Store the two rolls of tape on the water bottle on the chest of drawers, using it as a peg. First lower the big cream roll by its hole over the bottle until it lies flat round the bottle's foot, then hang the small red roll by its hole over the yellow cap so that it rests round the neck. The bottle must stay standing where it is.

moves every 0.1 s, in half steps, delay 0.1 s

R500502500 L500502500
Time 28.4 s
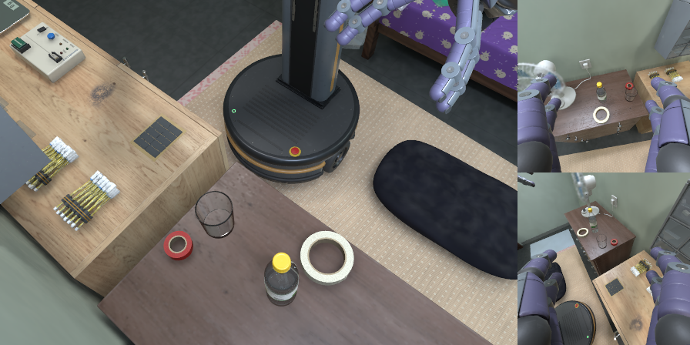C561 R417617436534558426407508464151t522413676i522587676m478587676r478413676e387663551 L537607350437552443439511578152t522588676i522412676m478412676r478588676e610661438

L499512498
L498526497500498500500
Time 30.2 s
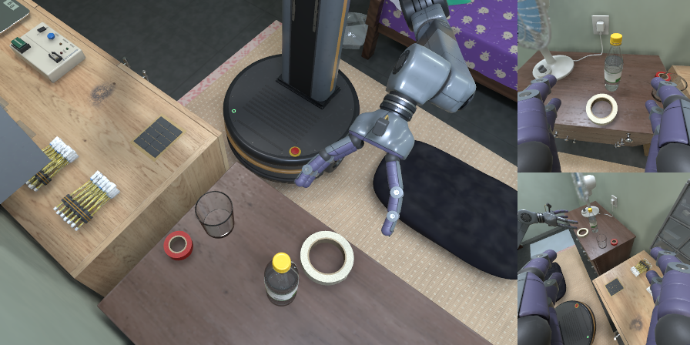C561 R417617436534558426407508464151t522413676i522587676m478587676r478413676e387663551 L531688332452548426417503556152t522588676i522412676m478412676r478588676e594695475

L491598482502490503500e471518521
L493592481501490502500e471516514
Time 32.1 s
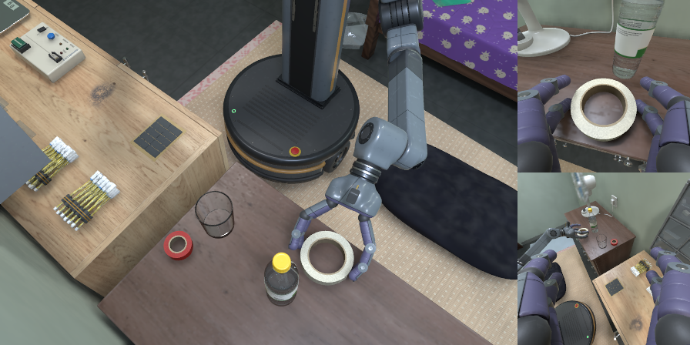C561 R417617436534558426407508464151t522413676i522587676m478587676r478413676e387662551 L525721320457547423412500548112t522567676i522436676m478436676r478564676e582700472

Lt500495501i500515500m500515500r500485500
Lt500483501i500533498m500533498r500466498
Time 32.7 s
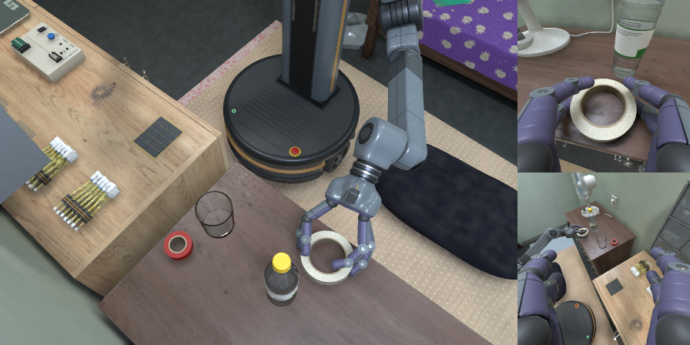C561 R417617436534558426407508464151t522413676i522587676m478587676r478413676e387663551 L525720320457547423412500548037t522537675i522481670m478439676r478561676e583700472

L500430500m500501500r500499500
L498412501500498500500e502494480
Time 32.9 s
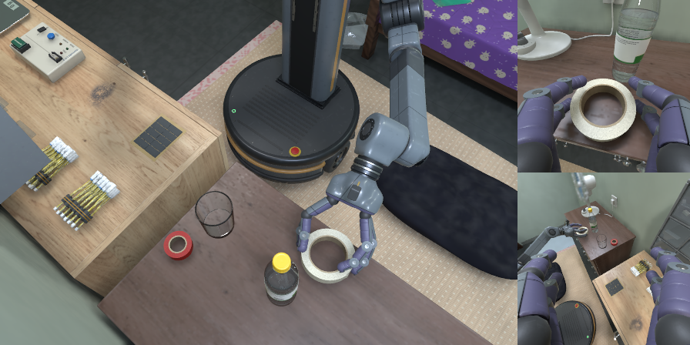C561 R418617436534558426407508464151t522413676i522587676m478587676r478413676e387663551 L525714320457547423412500548092t522558676i522447677m478437676r478562676e584699471

L500402500e499494475
L500400500m500504500e502490468
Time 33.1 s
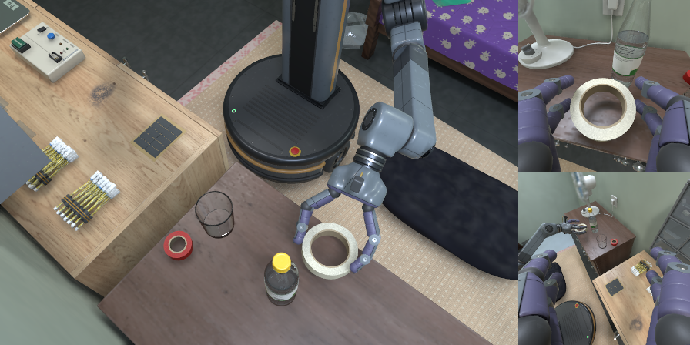C561 R418617436534558426407508464151t522413676i522587676m478587676r478413676e387662551 L525703320458547422412500547101t522560676i522440676m478437676r478562676e584698469

L500400500r500497500e506488464
L500398500500498500500m500504500e506484456
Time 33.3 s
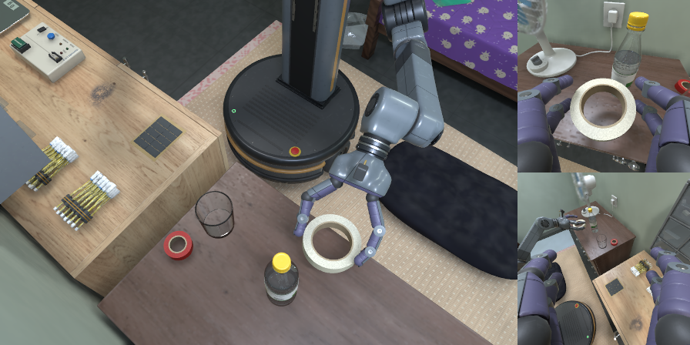C561 R417617436534558426407508464151t522413676i522587676m478587676r478413676e387663551 L525692320458547422412500547102t522561676i522440676m478437676r478563676e584697465

L498400501m500505500r500496500e506482454
L491400494e500478443
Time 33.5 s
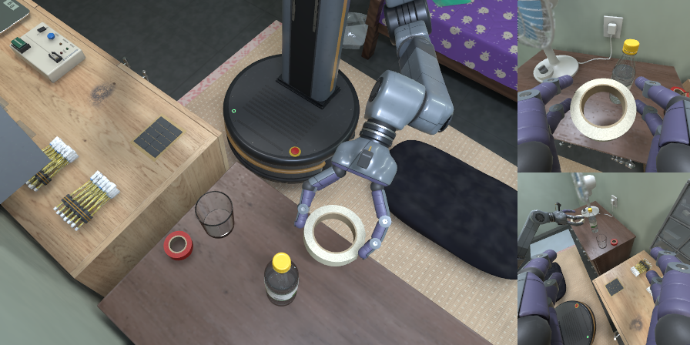C561 R418617436534558426407508464151t522413676i522587676m478587676r478413676e387663551 L525680320459547422412500547102t522561676i522440676m478438676r478563676e585695461

L476408484500498500500r500495500e491474433
L454428472m500505500e481470427
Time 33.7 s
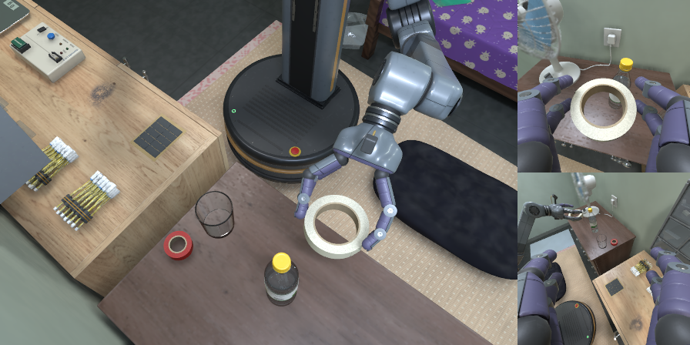C561 R418617436534558426407508464151t522413676i522587676m478587676r478413676e387663551 L524670319459547422411500546102t522561676i522440676m478438676r478563676e584693454

L433458457500496500500r500494501e466472427
L422482450500496500500e456476433
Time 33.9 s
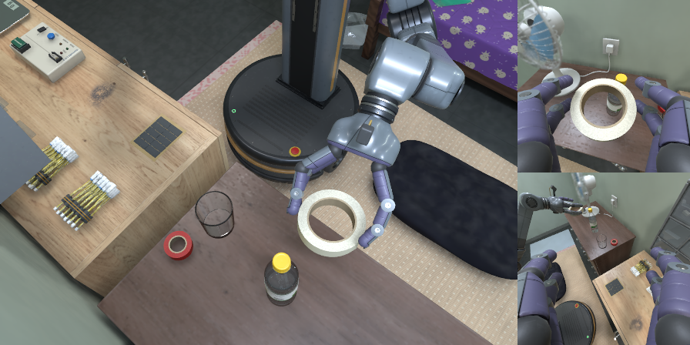C561 R418617436534558426407508464151t522413676i522587676m478587676r478413676e387662551 L518663315460547421411500545102t522561676i522440676m478438676r478563676e581690446

L422496450e451480444
L434502459500498500500m500506500r500493500
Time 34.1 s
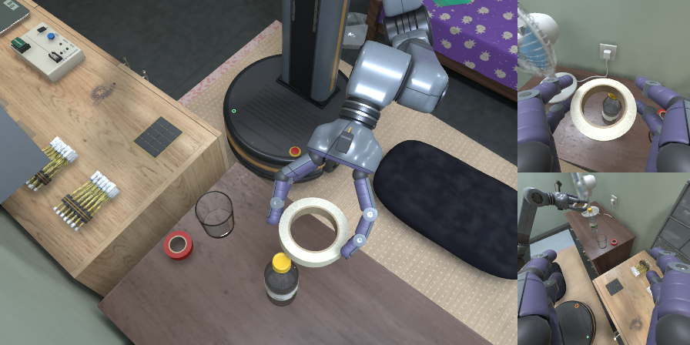C561 R417617436534558426407508464151t522413676i522587676m478587676r478413676e387663551 L509661309461548421410500544102t522561676i522440676m478438676r478563676e575687439

L454504472
L474504485m500506501r500493500
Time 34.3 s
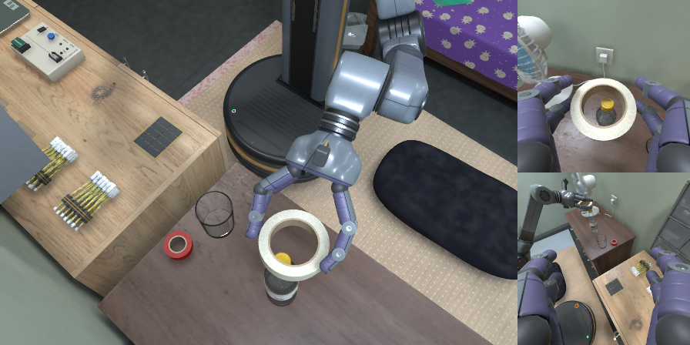C561 R417617436534558426407508464151t522413676i522587676m478587676r478413676e387662551 L503661305462548421410500543102t522561676i522440676m478438675r478562676e572686436

L488504496498500501500m500507501r500493500
hold
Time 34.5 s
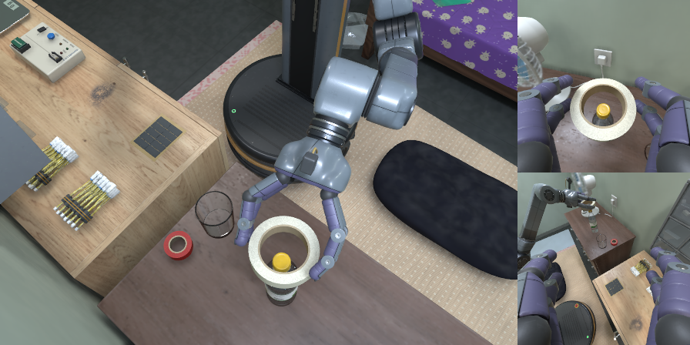C561 R417617436534558426407508464151t522413676i522587676m478587676r478413676e387663551 L501661304462548421410500543102t522561676i522440676m478438676r478562676e571686435

Lr500492501
L500502500m500508500r500492500
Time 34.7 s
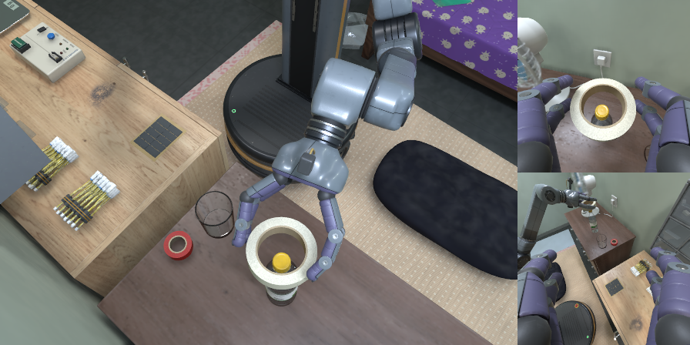C561 R417617436534558426407508464151t522413676i522587676m478587676r478413676e387663551 L500662304462547420410500543102t522561676i522440676m478438676r478562676e571686436

hold
Lm500509500r500492500
hold
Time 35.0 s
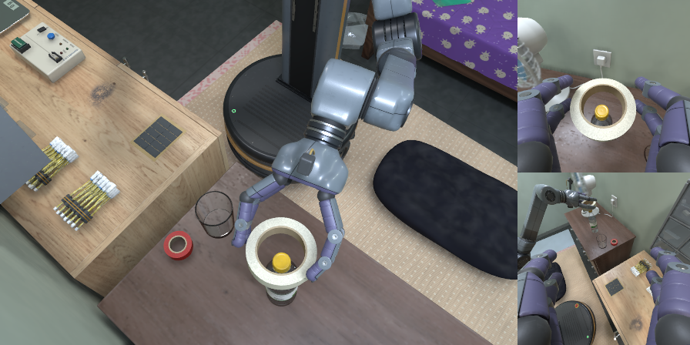C561 R417617436534558426407508464151t522413676i522587676m478587676r478413676e387663551 L500662304462547420410500543102t522561676i522440676m478438676r478562676e571686436

L500510500
L502526499502500499500r500491501
L501546497503500498500m500509501e496508509
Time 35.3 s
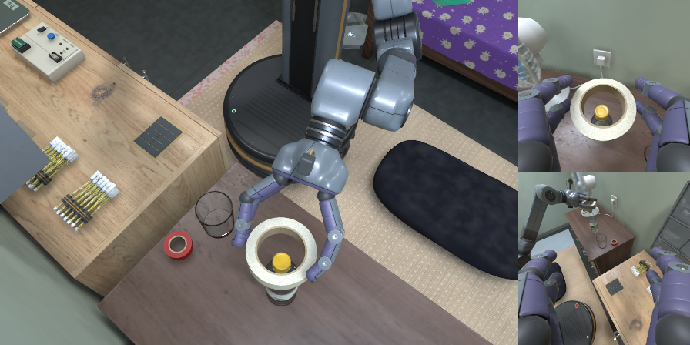C561 R417617436534558426407508464151t522413676i522587676m478587676r478413676e387663551 L500663304462548421410500543102t522561676i522440676m478438676r478562676e571686436

L501566494503500498500e495512515
L500582496503500498500m500510501r500490500e499516522
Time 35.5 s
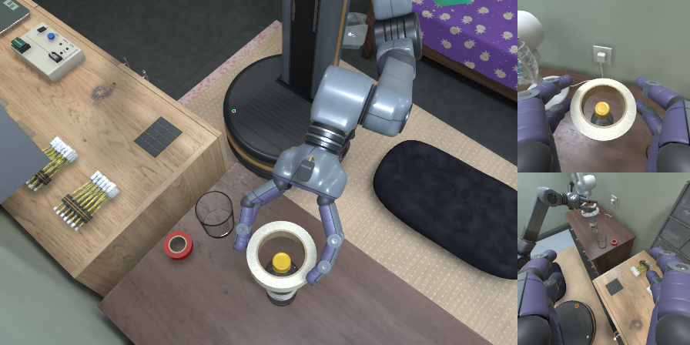C561 R418617436534558426407508464151t522413676i522587676m478587676r478413676e387662551 L500669303462549421410500543102t522561676i522440676m478438676r478562676e571688438

L501590497e501518525
L500590500e503518527
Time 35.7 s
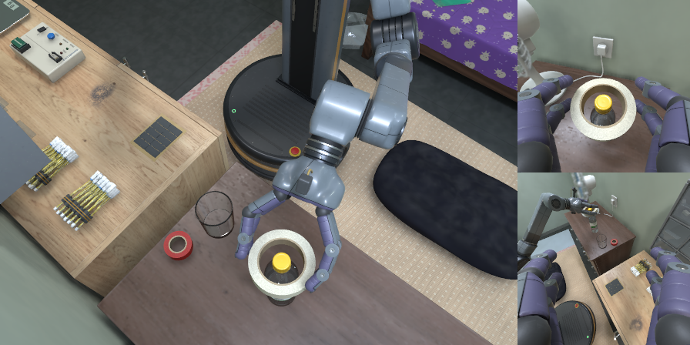C561 R417617436534558426407508464151t522413676i522587676m478587676r478413676e387663551 L500678302463550422410500543102t522561676i522440676m478438676r478562676e571690441

L501590502r500490500e503518527
L501590502m500511500e500516526
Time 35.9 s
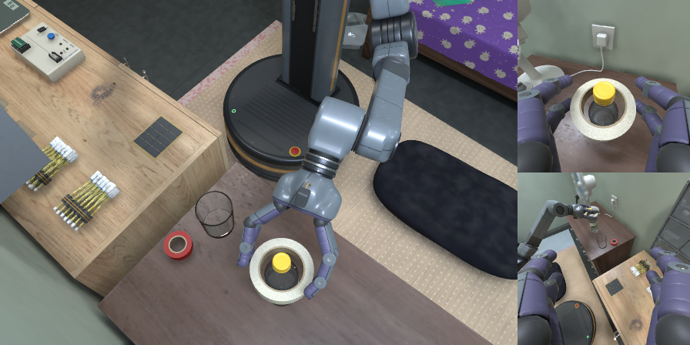C561 R417617436534558426407508464151t522413676i522587676m478587676r478413676e387663551 L500688302463550422410500543102t522561676i522440676m478438676r478562676e571692444

L500590500r500489500e499514524
L500588500e498512520
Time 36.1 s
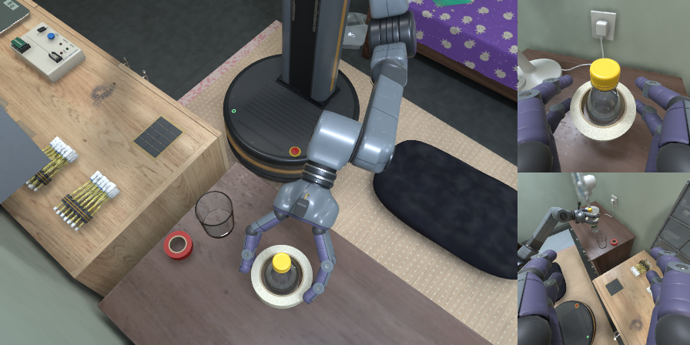C561 R417617436534558426407508464151t522413676i522587676m478587676r478413676e387662551 L501698302463550422410500543102t522561676i522440676m478438676r478562676e571693447

L499588503m500511500e497512518
L499576503
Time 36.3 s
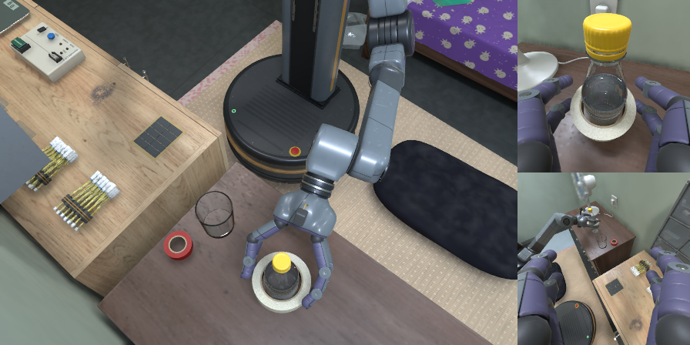C561 R417617436534558426407508464151t522413676i522587676m478587676r478413676e387663551 L500707302463550422410500543102t522561676i522440676m478438676r478562676e571695449

L501556502m500512500
L501540502r500488500
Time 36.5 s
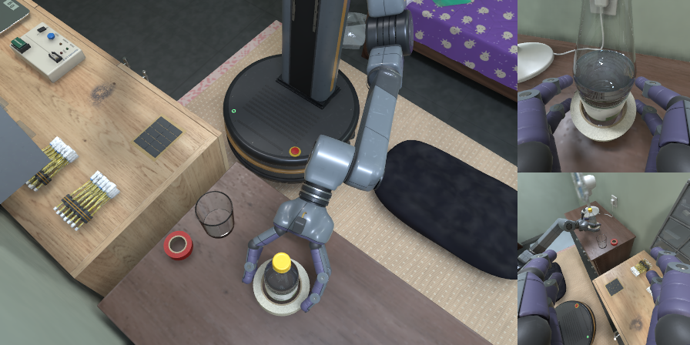C561 R417617436534558426407508464151t522413676i522587676m478587676r478413676e387663551 L500715302463550422410500543102t522561676i522440676m478438676r478562676e571695450

L501532502
L500520500
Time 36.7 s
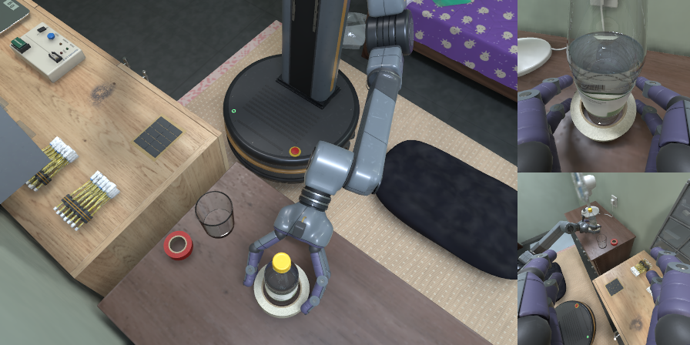C561 R417617436534558426407508464151t522413676i522587676m478587676r478413676e387663551 L501719303463550422410500543102t522561676i522440676m478439676r478562676e571695450

L500510500m500512500
Lr500487500
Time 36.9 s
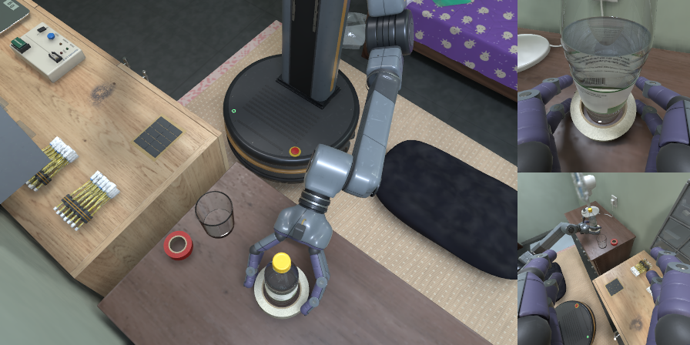C561 R417617436534558426407508464151t522413676i522587676m478587676r478413676e387663551 L501721302463550422410500543102t522561676i522440676m478439676r478562676e571695450

hold
Lm500513500
L500500500t500509500i500491500m500503501r500497501
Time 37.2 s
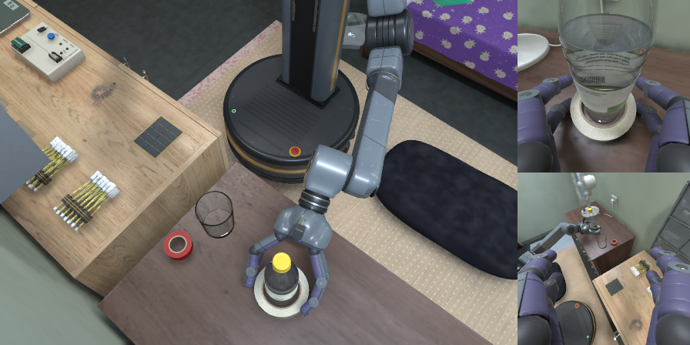C561 R417617436534558426407508464151t522413676i522587676m478587676r478413676e387663551 L500721302463550422410500543102t522561676i522440676m478439676r478562676e571695450

Lt500512500i500488500m500498502r500502502
Lm500496502r500504502
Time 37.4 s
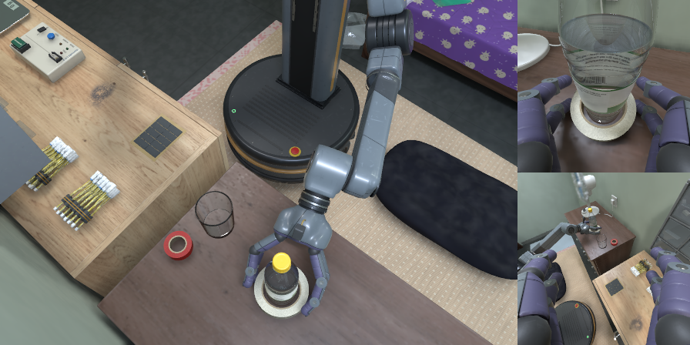C561 R417617436534558426407508464151t522413676i522587676m478587676r478413676e387663551 L500720302463550422410500543117t522568676i522432676m478437677r478563677e571695450

L501500502m500495501r500505501
L502500503m500493499r500506499
